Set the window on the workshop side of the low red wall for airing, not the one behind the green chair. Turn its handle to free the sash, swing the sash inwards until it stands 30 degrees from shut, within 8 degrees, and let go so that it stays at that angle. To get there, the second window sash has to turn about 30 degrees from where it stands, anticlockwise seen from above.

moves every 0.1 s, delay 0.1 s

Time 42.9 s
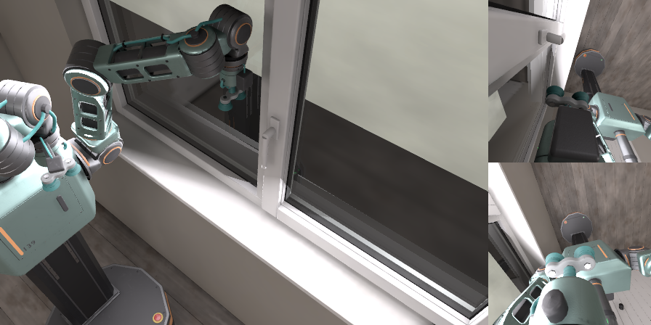C550 R412658374500600500436500423040e347634343 L494658430499600500435500424040e420634429

hold
L503501497501500499500
L507503492503500497500
L511505485507500494500
L515508480510501491500
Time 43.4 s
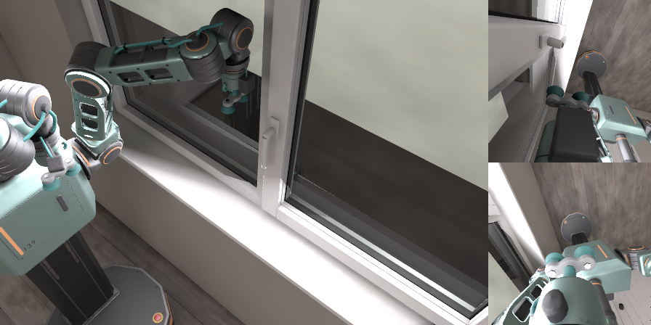C550 R412658375500600500436500423040e347634343 L496659427503600503435504424040e421635428

L515509480512501489500
L512509484513501488500
L509508489513501488500
L506507494513501488500
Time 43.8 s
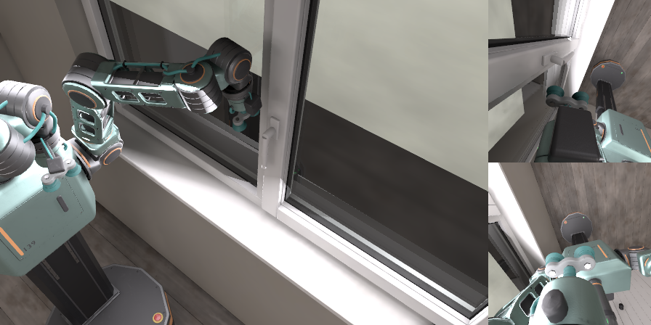C550 R413658374500600500436500423040e347634343 L502663419519596522437529428040e421637422

L503507498513501488500
L500507501512501488500
L499506502512501487500
L498505503513501487500
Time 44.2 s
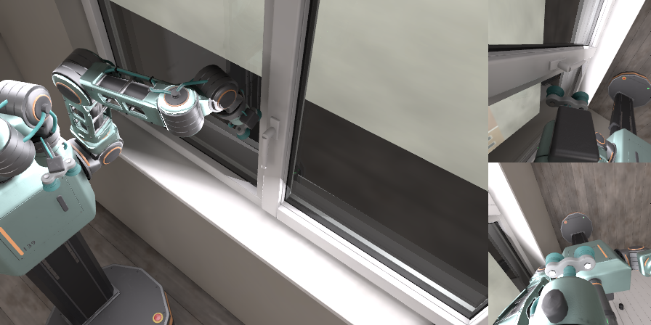C550 R412658374500600500436500423040e347634343 L503667419537585539444553437040e417635423

L497505504513501488500
L496505505513501488500
L496504506513501488500
L495504506512501489500
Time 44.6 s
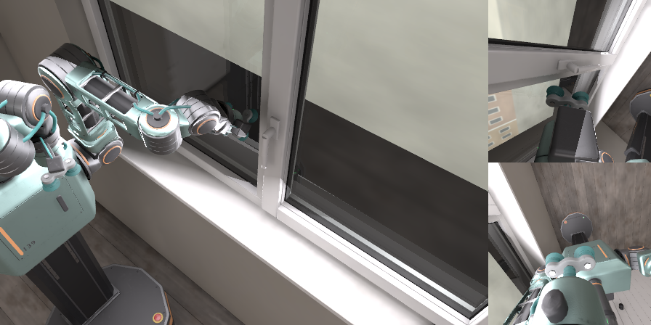C550 R412658374500600500436500423040e347634343 L502669421552567553455575450040e410633425

L495504507512501489500
L495503507513501488500e491500497
L495503506513501488500
L496503506513501488500
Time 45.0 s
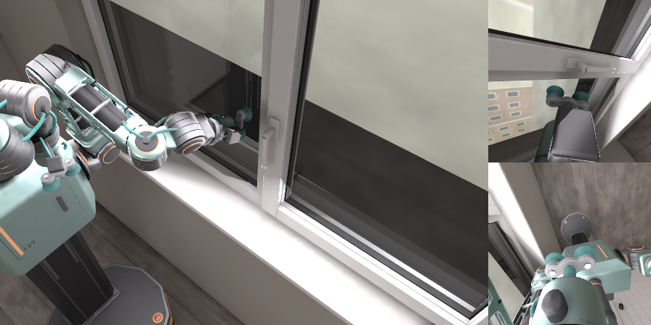C550 R412658374500600500436500423040e347634343 L500671424564545563470590467040e405633424

L497502505513501488500
L496502505513501488500
L496502505512500488500
L497502504512500489500e503507485
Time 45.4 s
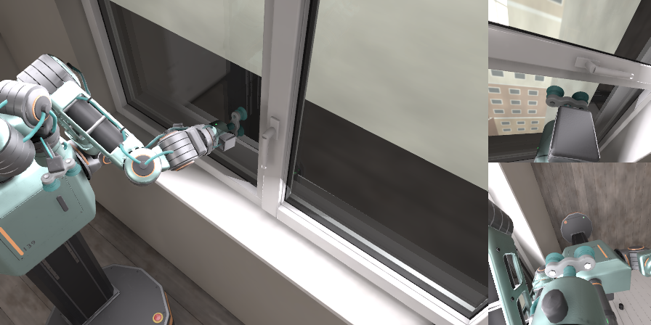C550 R412658374500600500436500423040e347634343 L498672426571519568487598486040e401635418

L498501503510501491500e506505490
L499501502507501494500
L499501501504500497500
hold
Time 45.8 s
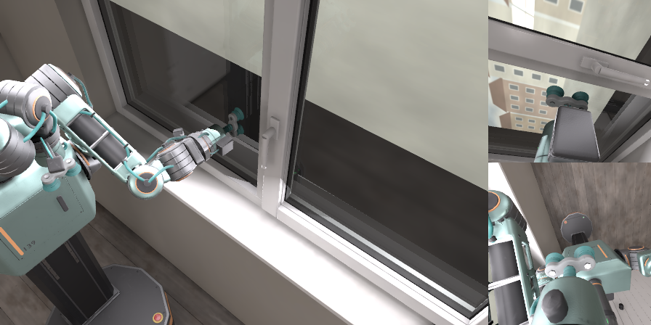C550 R413658374500600500436500423040e347634343 L498673428573501569499600499040e402637413

hold
hold
hold
R500502500 L500502501
R500506500e500507500 L500506501e501507500
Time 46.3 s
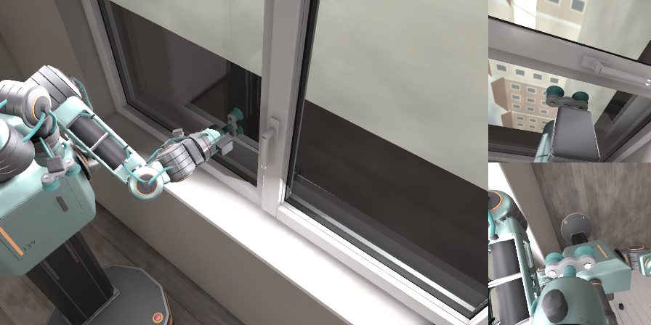C550 R412658374500600500436500423040e347634343 L497672427573501569500600500040e402638412

R500512500e501514499 L500512500e500514500
R500518500e500519500 L500518499e501519499
R500523499e499519502 L500523499e502521498
R500525500e499519502 L500525500e502521498
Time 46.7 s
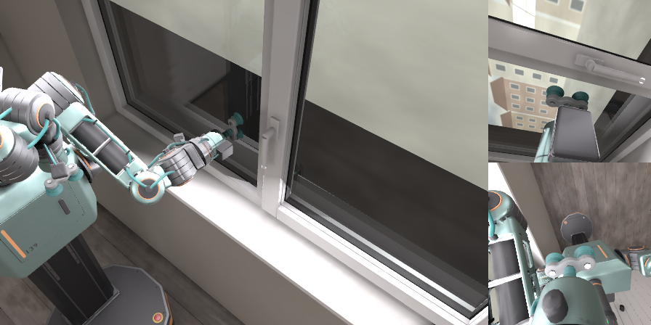C550 R412663374500600500436500423040e347639343 L497678428572501569500600500040e403643412

R500522500e500519501 L500522501e501520499
R500519500e500519500 L500519501e501520500
R500519500e500520500 L500519500e501520500
R499520500e500520500 L500520499e500520500
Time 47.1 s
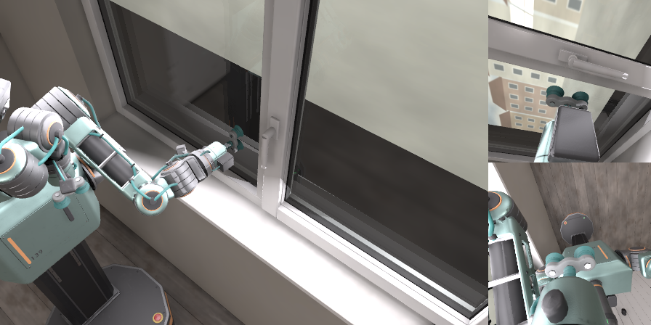C550 R412673374500600500436500423040e347647343 L498688428572501569500600500040e403652411

R500519500e500520500 L500518500e500520500
R500519500e500520500 L500518500e500520500
R500519501e500520500 L499519500e500520500
R500520500e500520500 L499521500e500520499
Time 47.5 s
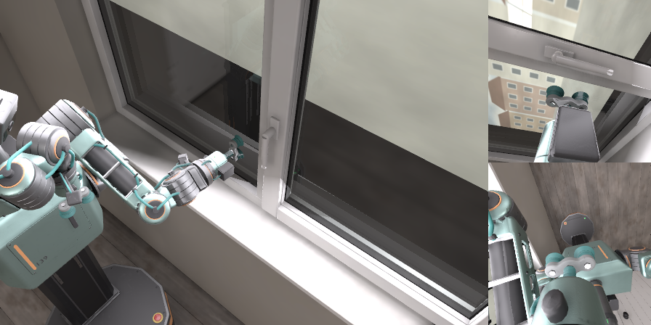C550 R412682374500600500436500423040e346656343 L498697428572501569500600500040e403661412

R500519500e500520499 L500519500e500520500
R500520500e500520500 L500519500e501520500
R500519500e500520500 L500519500e500520500
R499518500e500520499 L500518500e500520500
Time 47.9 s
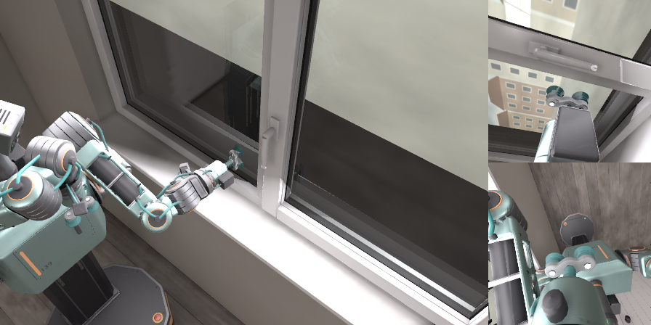C550 R412691374500600500436500423040e347665344 L497706428572501569500600500040e403670412

R499515500e501521497 L500515501e499519501
R500510500e502517497 L500510500e498515502
Le499507501
hold
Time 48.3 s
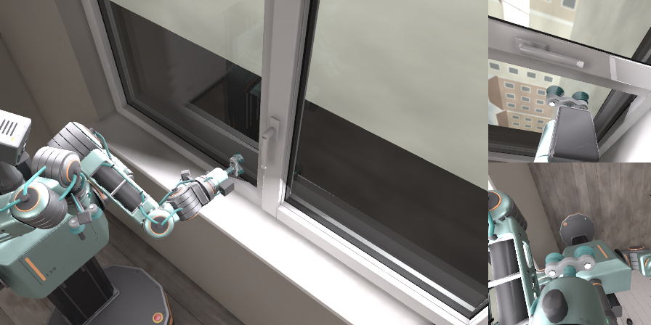C550 R412698374500600500436500423040e347674343 L498712428572501569500600500040e402678412

L499500501
hold
hold
L504500504501500499500
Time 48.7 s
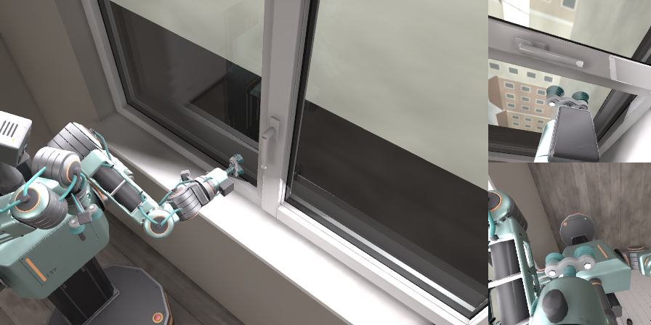C550 R412698374500600500436500423040e347674342 L497712428572501569500600500040e402678412

L509499510
L516499516
L521498521
L521497522
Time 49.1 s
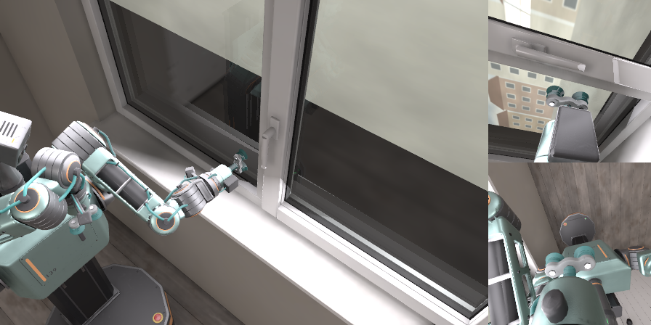C550 R412698374500600500436500423040e347674343 L501712432572499569500600500040e406677414

L518497519
L516498515e511500504
L516498510e508503496
L515498500e508505492
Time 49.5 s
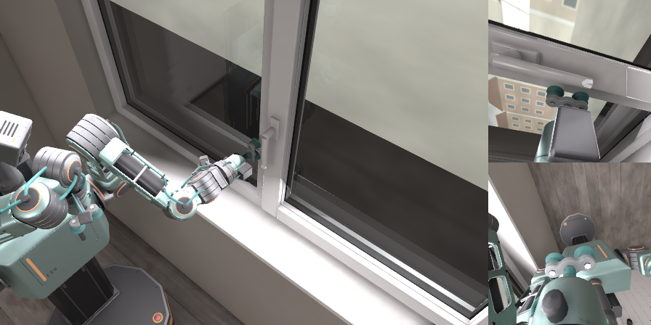C550 R412698375500600500436500423040e347674343 L510711440572500569500600500040e412676418

L514499491
L515501487
L515501487
L516500486
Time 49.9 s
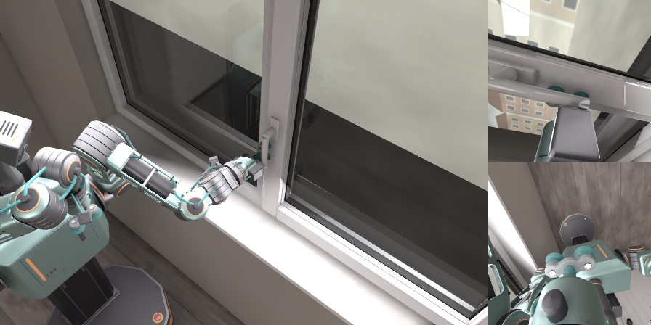C550 R412698374500600500436500423040e347674343 L517710438572500569500600500040e417679414

L520498482500500500500
L525495477500497500500
L528491472500495500500
L527485473500493500500
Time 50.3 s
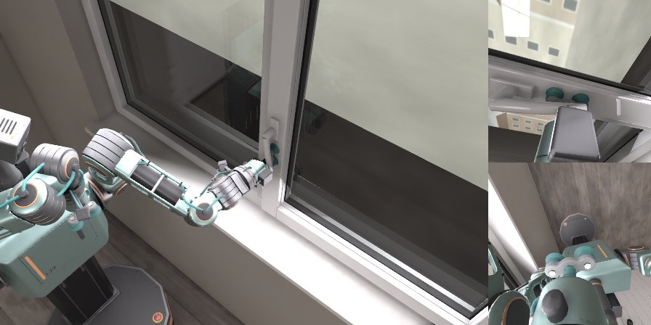C550 R411697376500600499436500423040e347674343 L524710433572499570501600501040e423683410

L523481478500491500500
L519478483500490500500
L516474485499489500500e524532478
L512471487499490500500e524533480
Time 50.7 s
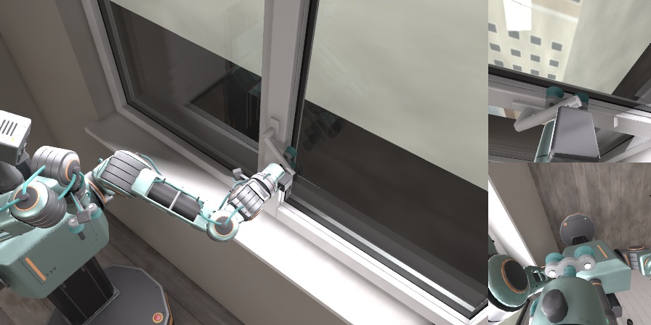C550 R412698375500600500436500423040e347674343 L533702425564499577501600501040e432693402

L509471489500491500500e524533485
L505474493e520525488
L502477494500496500500
L496484490504494498500
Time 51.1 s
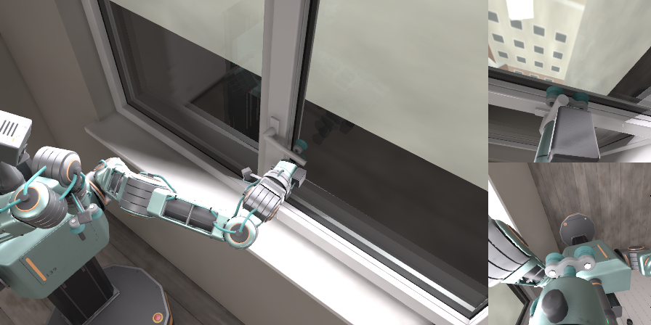C550 R413698375500600500436500423040e347674343 L537692421555498583501600501040e440704395

L491492484509492496500e512533483
L488496478512492494500e508537479
L486499474513492494500e510540482
L485500474514492495500e510541484
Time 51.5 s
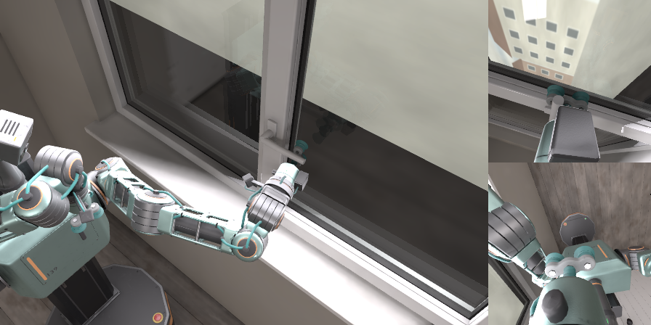C550 R413698375500600500436500423040e347674343 L535689417547485587506599514040e444716389

L485499475514492495500e509540487
L484497474514492495500e507539489
L483496470515493495500e504538490
L480495465515494496500e502535491
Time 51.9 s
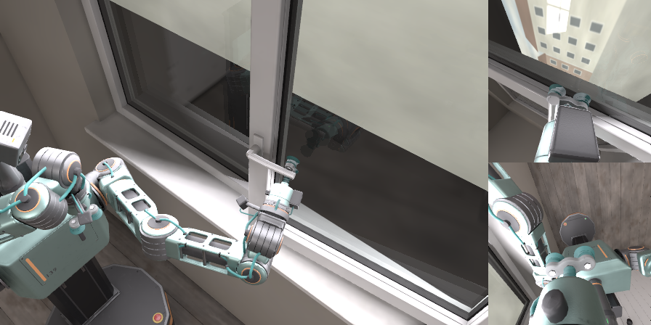C550 R413698374500600500436500423040e347674343 L529688405535463586511593535040e448733383

L477495461514494497500
L477496460511496498500
L478497462508498500500
L480498466505500501500
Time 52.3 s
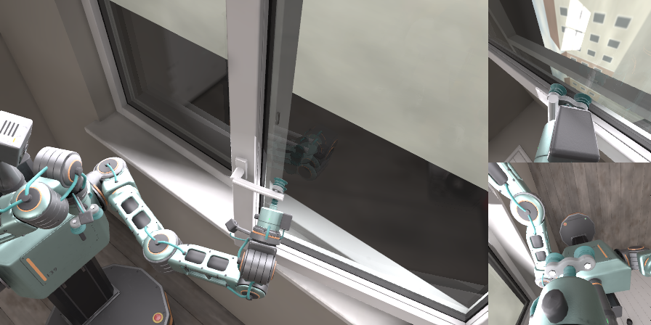C550 R413698374500600500436500423040e347674343 L520687389527446579511584554040e448746380

L484499471503502501500e497504498
L486499474501503501500
L488500476499503502500
L489500477498503503500e498498499
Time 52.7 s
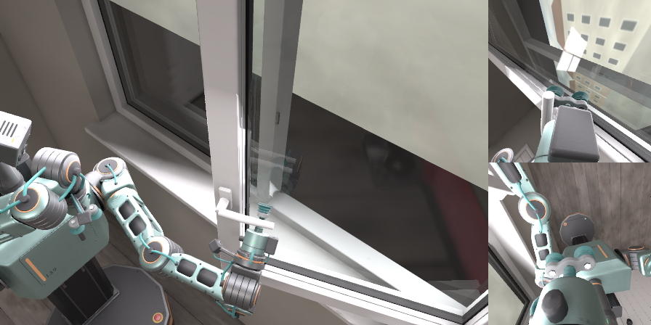C550 R412698374500600500436500423040e347674343 L512687375530442576511581557040e446749378

L490500479497504503500e501494502
L492500483497504502500e502493502
L494501486497504502500e502493502
L497501491498502502500
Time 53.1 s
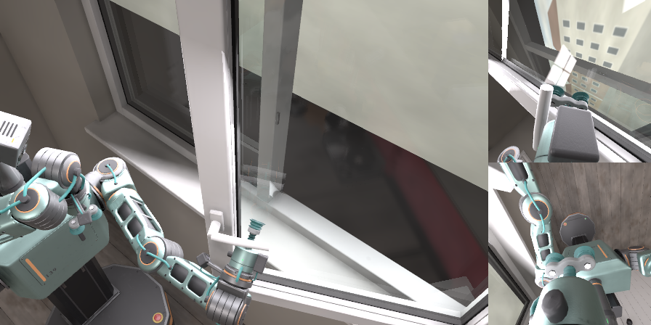C550 R412698374500600500436500423040e347674343 L507687365537446576511584554040e446747378

L498500495499501502500
hold
hold
hold
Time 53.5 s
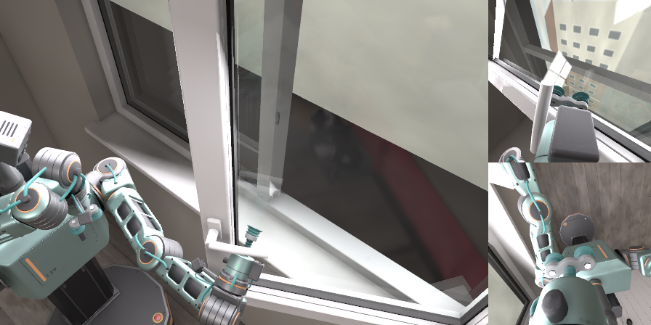C550 R412698374500600500436500423040e347674343 L506687363540449576510585552040e445746378

hold
L500505501
L500512501
L500522500
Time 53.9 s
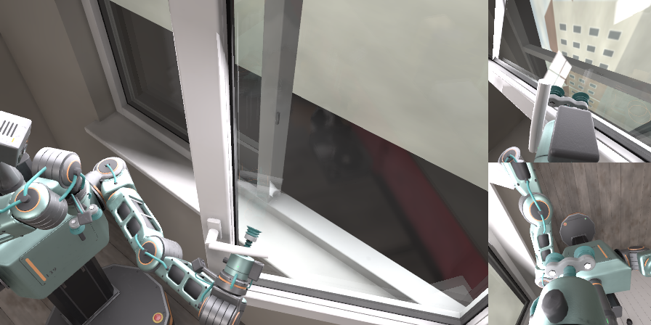C550 R412698374500600500436500423040e347674343 L506689363540449576510585552040e445746378

L499531498e497521496
L496533489500502500500e498520498
L492532480500504500500e497518498
L486526472500505499500e497513498
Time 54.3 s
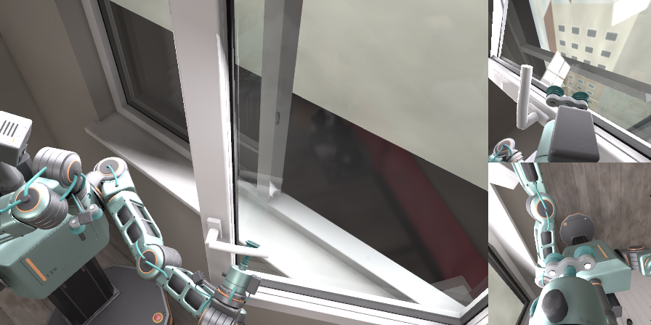C550 R413698374500600500436500423040e347674343 L505702360542449575511585552040e444754376

L483519468499506499500e497505498
L483514469499505500500e498498498
L483511473500505501500e498494499
L486507482500504500500e499494499
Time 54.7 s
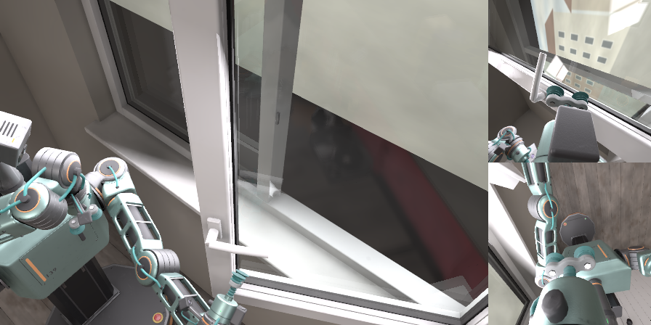C550 R412698374500600500436500423040e347674343 L498710346547449572516585550040e442757375

L490505491500503500500e499497500
L495503497500502500500e500499501
hold
hold
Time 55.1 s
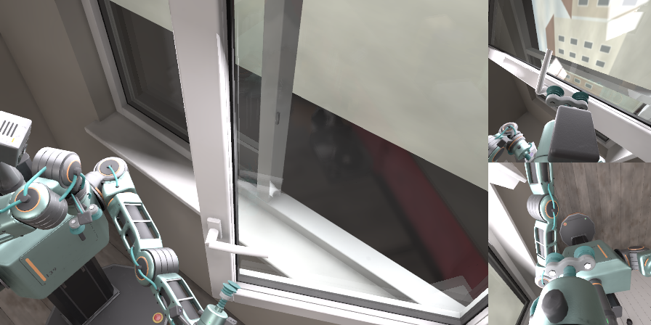C550 R412698374500600500436500423040e347674343 L494713342550449570518585549040e442756375

hold
hold
hold
hold
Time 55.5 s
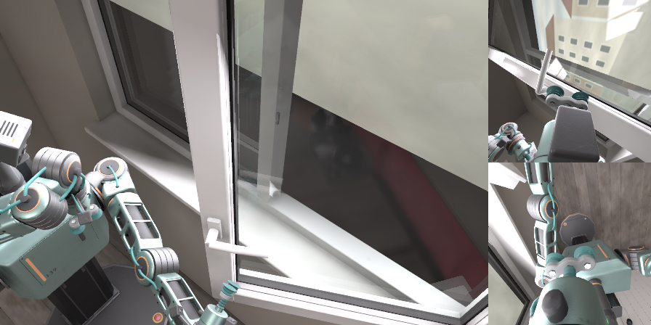C550 R412698374500600500436500423040e347674343 L494712342550449570518585549040e442756375

hold
hold
hold
hold
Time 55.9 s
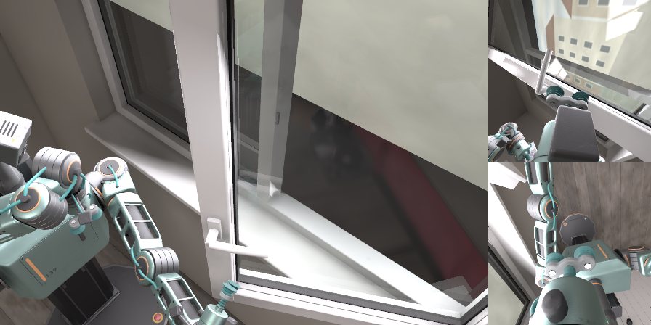C550 R412698374500600500436500423040e347674343 L494712342550449570518585549040e442756375

done
